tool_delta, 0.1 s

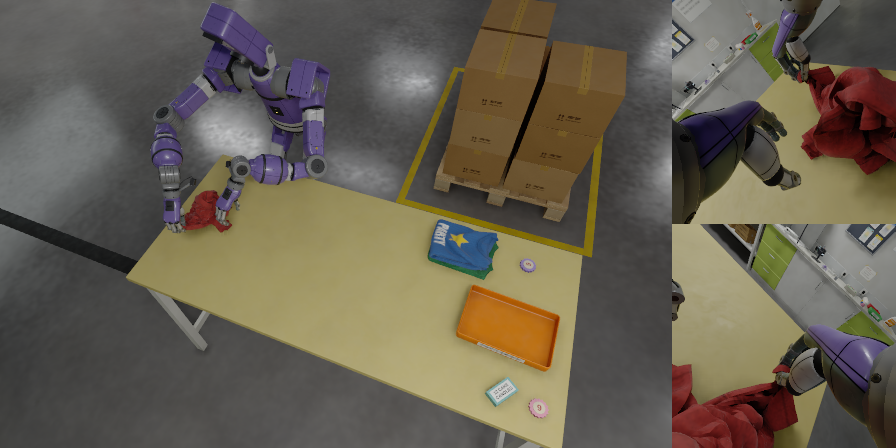R -680 1356 1015, 0 100 2, -9 2 -100, 0, tips 17 44 122, 21 58 125, 4 56 125, -12 51 122. L -495 1345 1065, 0 100 0, 66 0 75, 62, tips 15 -9 124, 21 -85 125, 4 -85 126, -13 -86 122. Base. Camera 1432, -4 80 60, 100 5 0

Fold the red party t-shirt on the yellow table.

R479499495498499498500t502522489i498481492m500491496r500500500 L513493517500500498501t500499500i500500500m500500500r500500500
